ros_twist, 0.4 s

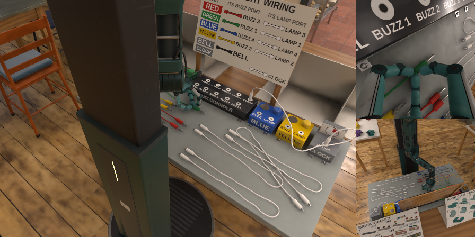R 304 49 5, 3 -51 -86, -85 -47 26, 11, tips 0 -13 136, 16 9 136, -9 5 136. Base. Camera -417 -411 781, 57 43 -70, 60 -80 1

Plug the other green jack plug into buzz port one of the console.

twist: {linear: {x: 0.000, y: 0.000, z: 0.000}, angular: {x: 0.00, y: 0.00, z: 0.00}}
gripper: {position: 0.000}
thumb: {thumb_x: 0.000, thumb_y: 0.004, thumb_z: -0.002}
index: {index_x: -0.005, index_y: -0.002, index_z: -0.001}
middle: {middle_x: 0.004, middle_y: -0.004, middle_z: -0.002}
cmd_vel: {linear: {x: 0.000, y: 0.000}, angular: {z: 0.000}}
